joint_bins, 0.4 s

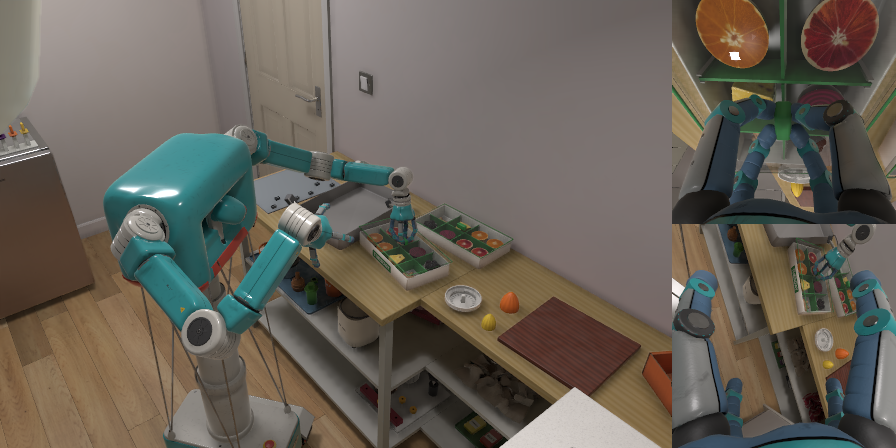R joints 59 44 -22 106 105 -85 67, 427 -95 410, -5 77 -64, 100 3 -4, 126, tips 0 -73 123, 72 0 123, 0 72 123, -72 0 123. L joints 39 46 -24 64 66 -84 -84, 548 412 83, 12 -22 -97, 4 98 -22, 16, tips 0 14 121, 16 0 122, 0 -16 123, -15 0 122. Torso joints 524. Base. Camera 800 -1171 1172, -25 80 -54, 96 28 -3

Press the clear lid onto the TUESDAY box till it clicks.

128 128 128 128 128 128 128 255 128 128 128 128 128 128 128 128 128 128 128 128 122 129 129 134 126 133 130 4 128 128 128 128 128 128 128 128 128 128 128 128 128 128 128 128
